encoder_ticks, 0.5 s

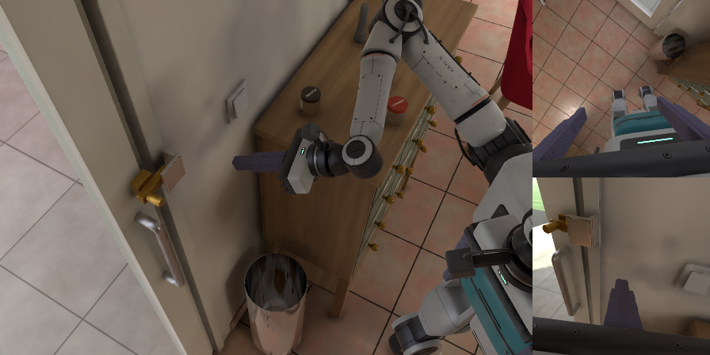R joints -42 123 48 131 -136 88 -73, 533 -374 1147, 77 -49 -41, -55 -83 -3, 0. L joints 156 22 -106 90 -29 102 -114, 299 76 1288, 0 0 -100, 0 -100 0, 128. Torso joints 373. Camera 617 230 1946, -13 -57 -81, -97 25 -2
1573,3442,2592,3535,498,3048,1215,0,3828,2293,839,3072,1716,3211,751,128,373

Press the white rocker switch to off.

1659,3189,2494,3593,424,3110,1086,0,3828,2294,839,3072,1715,3211,751,128,373
